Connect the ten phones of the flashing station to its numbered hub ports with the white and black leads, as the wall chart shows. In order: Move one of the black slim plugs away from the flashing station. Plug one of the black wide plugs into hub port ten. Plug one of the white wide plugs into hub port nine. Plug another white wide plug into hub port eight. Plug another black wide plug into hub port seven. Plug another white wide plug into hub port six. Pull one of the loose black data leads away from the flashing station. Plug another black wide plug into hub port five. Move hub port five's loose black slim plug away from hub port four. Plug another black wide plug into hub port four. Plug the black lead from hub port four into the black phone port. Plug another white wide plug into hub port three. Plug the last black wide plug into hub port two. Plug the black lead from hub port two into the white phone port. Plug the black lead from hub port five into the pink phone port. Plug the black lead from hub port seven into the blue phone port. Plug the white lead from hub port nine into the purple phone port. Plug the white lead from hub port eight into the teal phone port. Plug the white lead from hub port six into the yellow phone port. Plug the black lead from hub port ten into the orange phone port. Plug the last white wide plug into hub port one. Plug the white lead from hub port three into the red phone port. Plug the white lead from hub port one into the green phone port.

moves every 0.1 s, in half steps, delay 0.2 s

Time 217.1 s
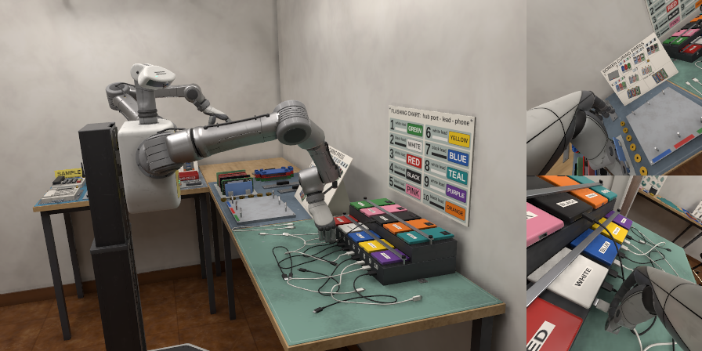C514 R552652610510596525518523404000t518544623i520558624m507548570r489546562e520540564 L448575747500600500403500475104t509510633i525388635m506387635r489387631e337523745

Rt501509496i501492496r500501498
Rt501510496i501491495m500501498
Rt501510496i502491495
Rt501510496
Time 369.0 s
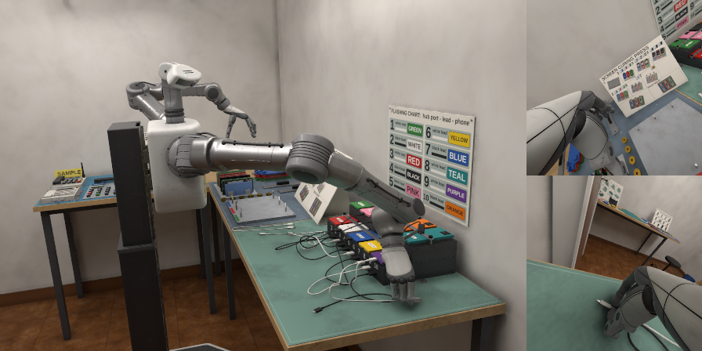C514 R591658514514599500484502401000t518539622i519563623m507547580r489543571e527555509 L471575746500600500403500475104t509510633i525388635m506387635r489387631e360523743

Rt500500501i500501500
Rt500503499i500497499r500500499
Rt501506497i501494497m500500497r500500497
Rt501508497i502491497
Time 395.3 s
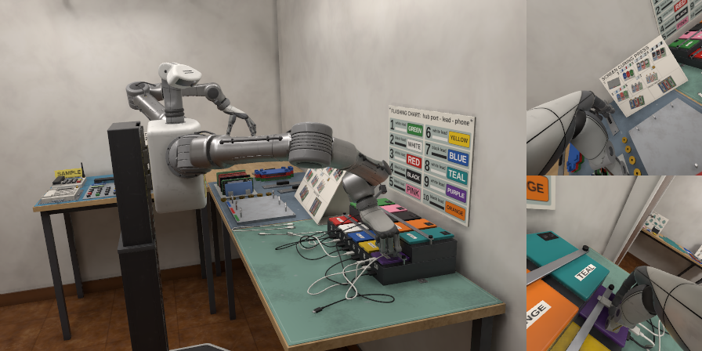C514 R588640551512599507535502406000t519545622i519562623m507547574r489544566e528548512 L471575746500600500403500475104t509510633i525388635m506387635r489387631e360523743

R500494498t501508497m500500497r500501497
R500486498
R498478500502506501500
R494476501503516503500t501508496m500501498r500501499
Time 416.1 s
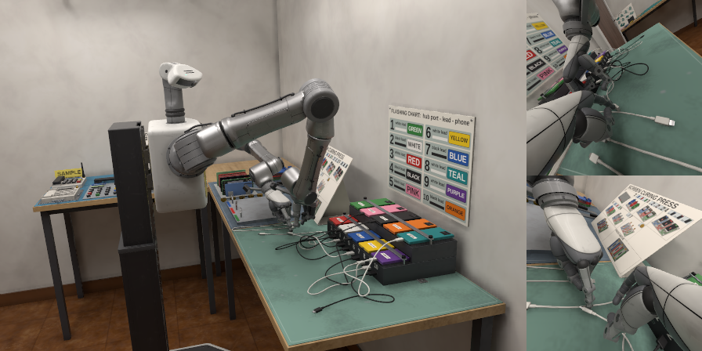C514 R529646638487599506557503582007t517535623i518567624m507547580r489543571e539525567 L511654659505600494431508572000t527414602i531381631m506457570r490459563e467579759

L494502491
L494502493i500501500
hold
hold
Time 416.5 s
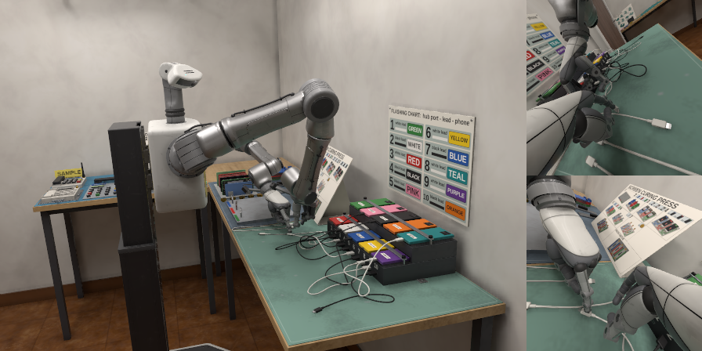C514 R529646638487599506557503582007t517535623i518567624m507547580r489543571e539525567 L510655657505600494431508572000t527414602i531381631m506457570r490459563e468580759

hold
hold
hold
L497500495
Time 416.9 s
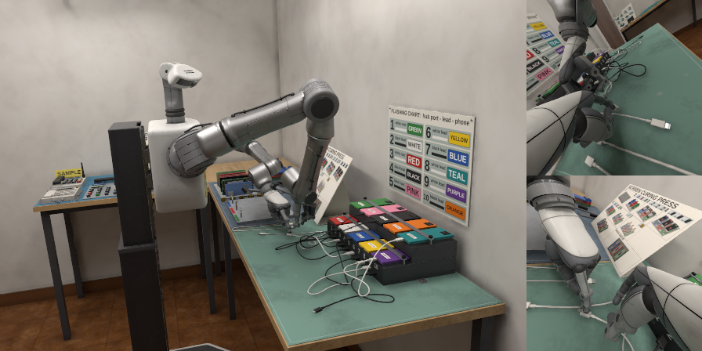C514 R529646638487599506557503582007t517535623i518567624m507547580r489543571e539525567 L509655657505600494431508572000t527414602i531382631m506457570r490459563e468581759

R498500499 L496500493
R489508498502498500500e506520492 L496502493
R482518500502496500500e511536487 L497502495
R478526501500494500500e515548484 L497502495
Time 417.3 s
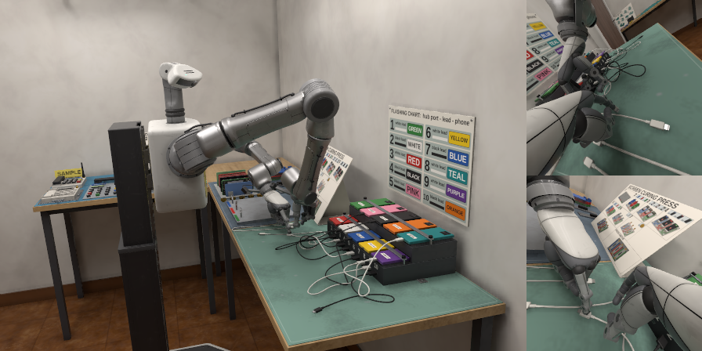C514 R529646638487599506557503582007t517535623i518567624m507547580r489543571e539525567 L509655657505600494431508572000t527414602i531382631m506457570r490459563e468581758

R476532502500494500500e515554486 L497500497
R480534501500496500500e514556489
R486532501e512552489
R492524502e509544486
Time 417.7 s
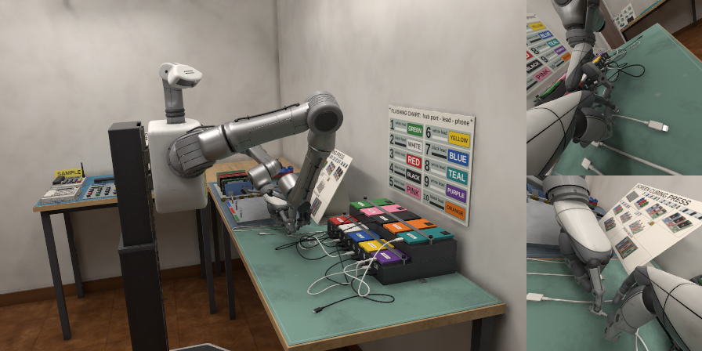C514 R524653638487599505553503585007t517535623i518567624m507547580r489543571e541534564 L509656656505600494431508572000t527414602i531381631m506457570r490459563e468582758

R496516499e506534482
R498508499e504520489
Re501508498
hold
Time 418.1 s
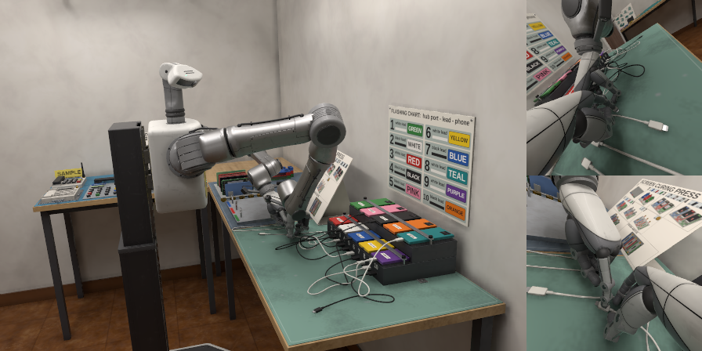C514 R523657639487599505553503585006t517535623i518567623m507547580r489543571e543543562 L509656656505600494431508572000t527414602i531381631m506457570r490459563e468582758

R498502499500498500500
hold
R497500497500500500500
hold
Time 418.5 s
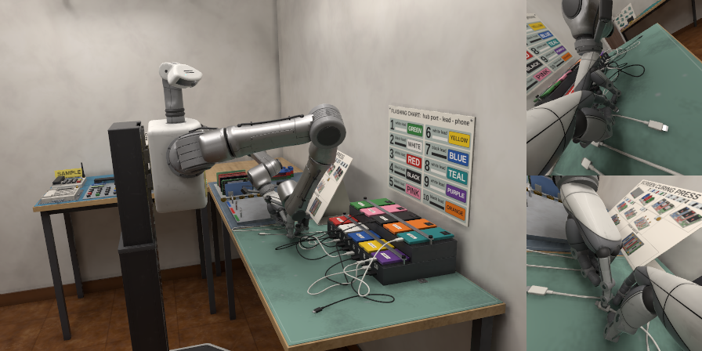C514 R523657639487599505552502585006t517535623i518567623m507547580r489543571e543543562 L509656656505600494431508572000t527414602i531381631m506457570r490459563e468582758

Rt500502500i500499501
R498502499t501506500i501496501
hold
Rt501506500i500495500
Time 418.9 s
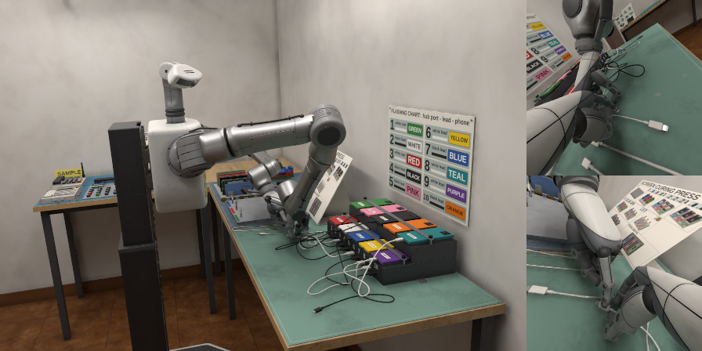C514 R523657639487599505552502585005t517536623i518567624m507547580r489543571e543543561 L509656656505600494431508572000t527414602i531381631m506457570r490459563e468582758

Rt501506500i500495500
Rt501506499i500495500
Rt501505500i501496501 Li501500501
Rt500503499i500498499
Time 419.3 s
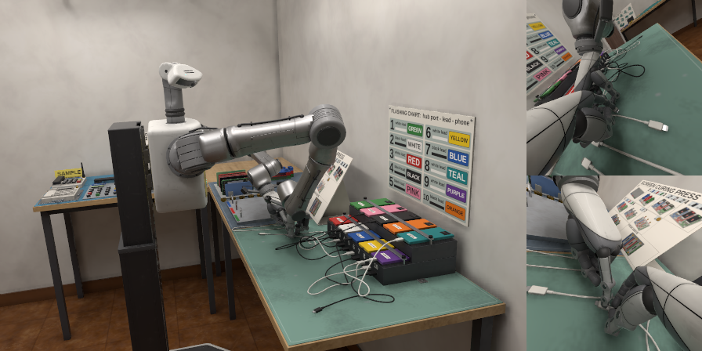C514 R523657639487599505552502585000t518542623i519561624m507547580r489543571e544543561 L509656656505600494431508572000t527414602i531382631m506457570r490459563e468582758

Rt501506498i501495498m500500498r500501498
Rt501507497i501495497m500500496r500500497
Rr500500497 Li500501500
Rt501506498m500500497r500500497
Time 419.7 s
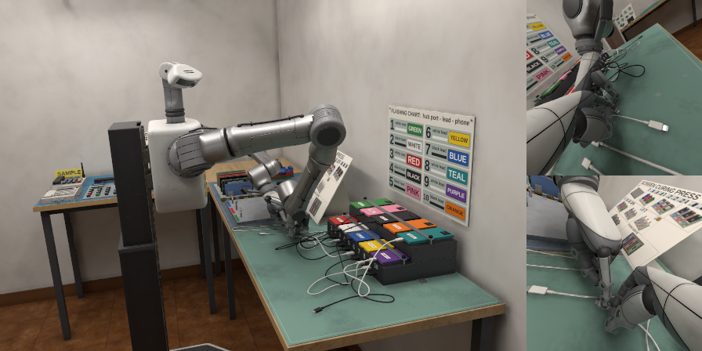C514 R523657639487599505552502585000t519544623i519559623m507547579r489544570e544543561 L509655656506600494431508572000t527414602i531382632m506457570r490459563e468582758

Rm500500497r500500497 L498498499
L498490500i500498499
Rm500500498r500501498 L495478503
L485460514500496500500i500499499
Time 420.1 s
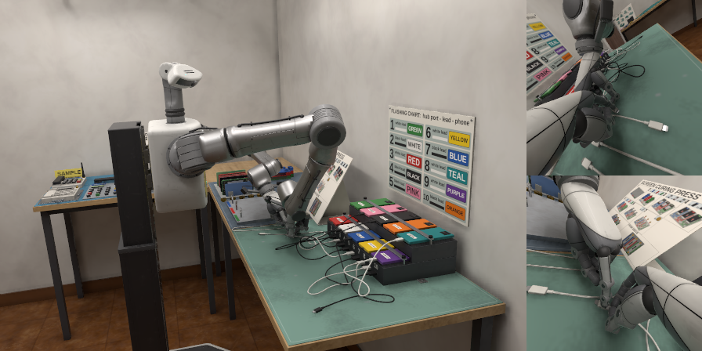C514 R523658639487599505552502585000t519544622i520559623m507547575r489544566e543543561 L509655656505600494431508572000t527414602i531382632m506457570r490459563e468582758

R498498499 L475442526500490500500
R498490499 L467426543500486500500i500501500
R498480499e497490488 L460416559502482501500
R497466495500498500500e496482474 L460414575502478501500e417404542
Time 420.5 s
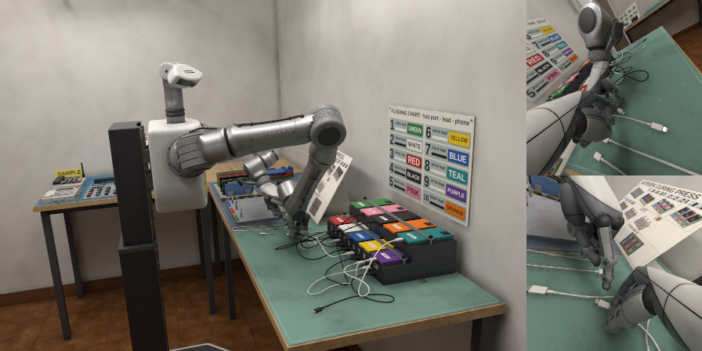C514 R523657639487599505552502585000t519545622i520559623m507547573r489545565e543543561 L506647659506600494428508569000t527414602i531381631m506457570r490459563e465577761

R493456489500490500500t501507498i501494498m500500498r500501499e493478461 L461418587502474501500
R481460470498472500500t501507497i501493497m500500497r500501498e490476447 L463422597503472503500
R468472450498452500500t501508497r500501497e486476442 L465426603501470506500
R463480439498442500500t501509496i501492496m500501497e484478442 L468426606501468506500
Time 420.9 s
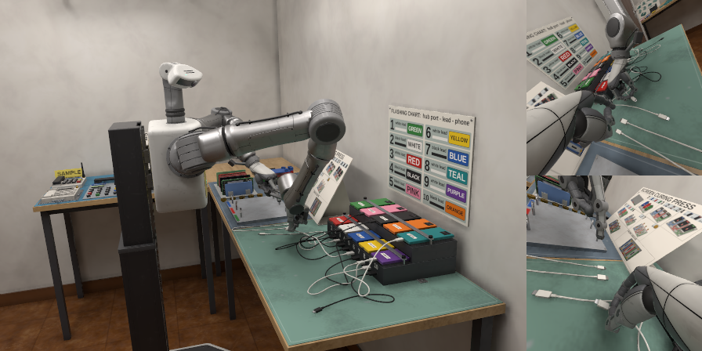C514 R522650637486599504547503588000t519545623i520559624m507547572r489545564e542539556 L497627678506600496417507555000t527414602i531381631m506457570r490459563e446557770

R464486435496440501500 L468426606501468504500
R466488432495438503500t501509496r500501498 L468426606501468504500
R471488431495438503500 L468426606501468504500
R483490426496438501500 L468426608501470504500
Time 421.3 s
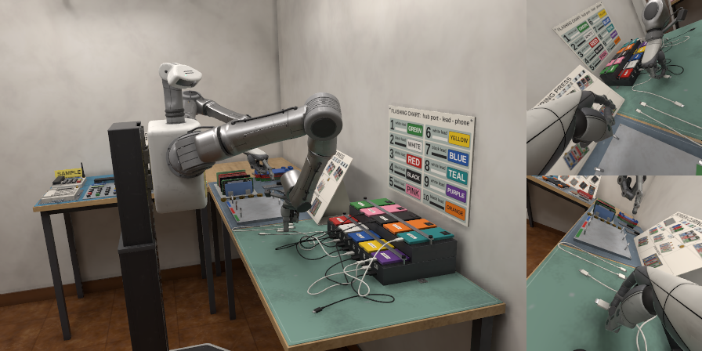C514 R514646624487599496507505600000t519545623i519559624m507548569r489546562e539534544 L490612701504600498406505534000t527414602i531381631m506457570r490459563e411536771

R494492423498440500500 L469430604501470504500
R498496433499452502500 L476444582501476504500
R502498448497464503500e490510467 L483460559501482504500e453514482
R504498458496468501500e491514471 L487470550500486502500e464552502
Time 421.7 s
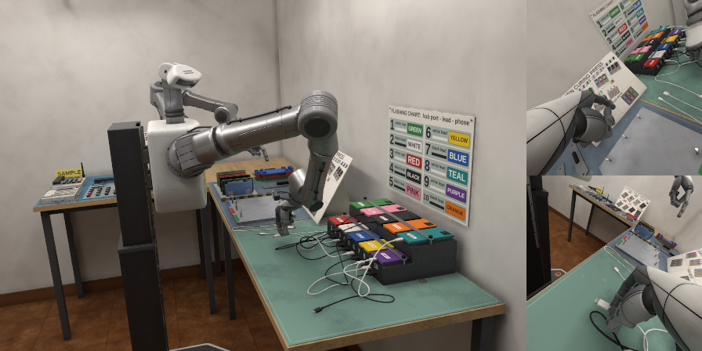C514 R511644609491599490464506593000t519545623i519559624m507548569r489547560e535532533 L483596723502600499401502512000t527414602i531381631m506457570r490459563e381524758

R505496460496470501500e491516469 L486470546500488502500e469566509
R502496446498460500500e486524460 L486472538500488502500e480560511
R505494427498448500500e482532449 L486476530502490501500e490548509
R513494417498444500500e482524457 L492484518502494501500e497528507
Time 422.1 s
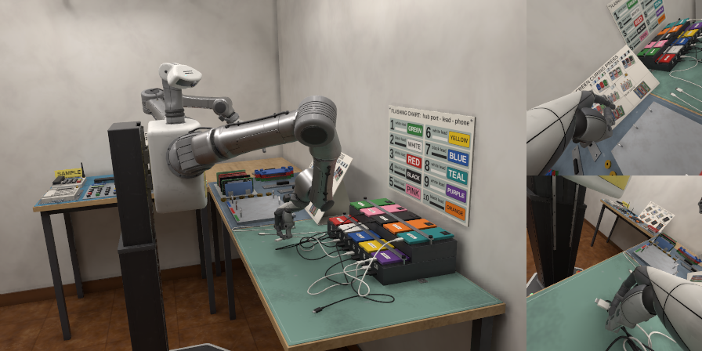C514 R512643600493599487442506581000t519545623i519559624m507548569r489547560e533535525 L480590734501600499400501502000t527414602i531381631m506457570r490459563e371531756

R522494419498446500500
R529494430496450501500
R530494437496454501500
R533494441496458501500
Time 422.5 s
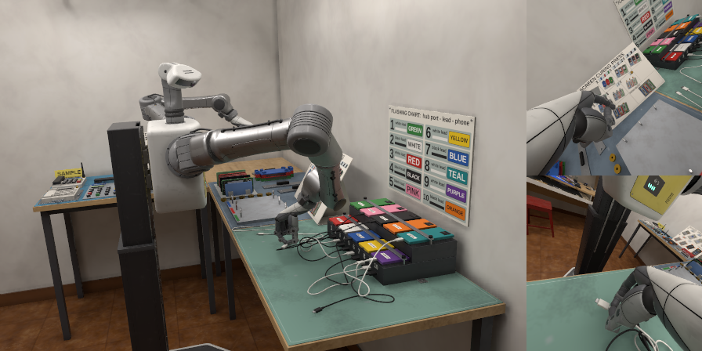C514 R516642583499599486415506552000t519545623i519559624m507548569r489547560e528539515 L479587737500600500400500498000t527414602i531381631m506457570r490459563e369538757

R533494441498458499500
R529494448498464499500
R523494458496472499500
R514496474496484499500
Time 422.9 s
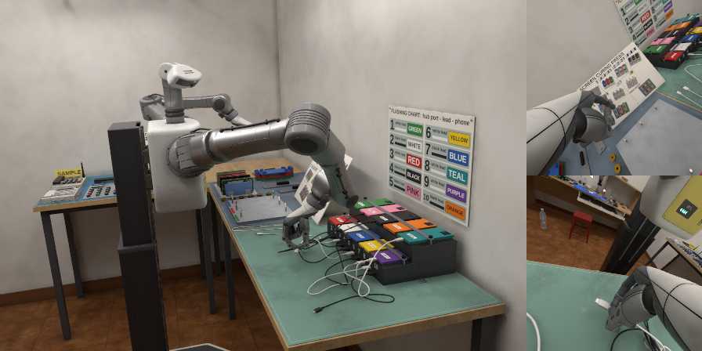C514 R523640571503599487403507523000t519545623i519559624m507548569r489547560e527538513 L479587737500600500400500498000t527414602i531381631m506457570r490459563e369538757

R504498491498494500500
R500500498
R500500498
hold
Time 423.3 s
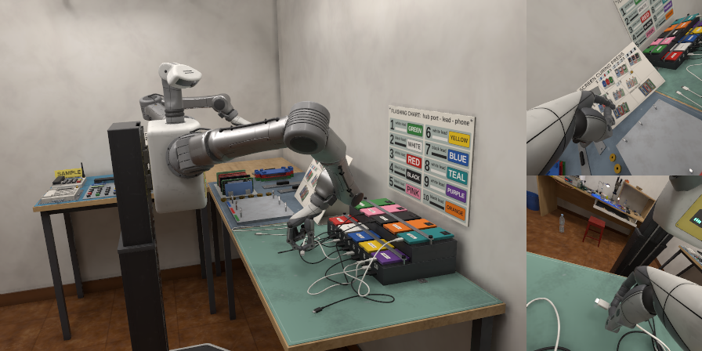C514 R526640567505599486401506513000t519545623i519559624m507548569r489547560e526537512 L479587737500600500400500498000t527414602i531381631m506457570r490459563e369538757

hold
R507498488500490498500
R520496479500478498500
R530494470500470500500
R535494465498464500500e505488511
